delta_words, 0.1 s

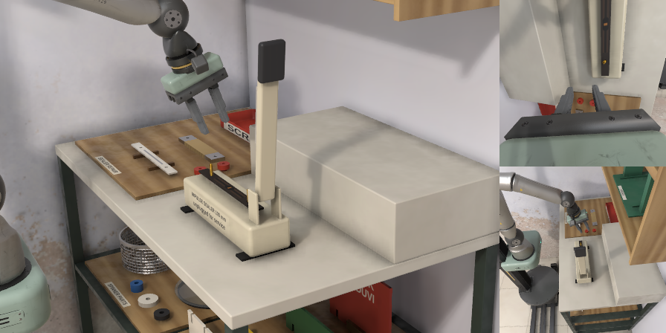R -90 482 1515, 31 94 12, -83 33 -45, 36. Base. Camera 645, -1 36 93, 100 4 0

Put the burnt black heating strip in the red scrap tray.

R right 13 down 6 near 46 tipnear 2 tipleft 5
